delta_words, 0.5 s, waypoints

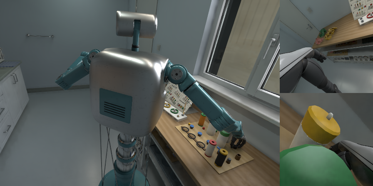R 732 715 754, 0 100 0, 97 0 23, 39, tips 15 20 125, 23 74 126, 7 73 126. L -345 460 1242, 0 100 0, -39 0 -92, 96, tips 15 12 123, 21 -106 124, 4 -106 125. Base. Camera 741, 4 43 90, 100 -8 0

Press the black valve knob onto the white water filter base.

R right 0 tipaway 0 close 12t500505500i500493500m500493500 L right 1 away 1 tipaway 0
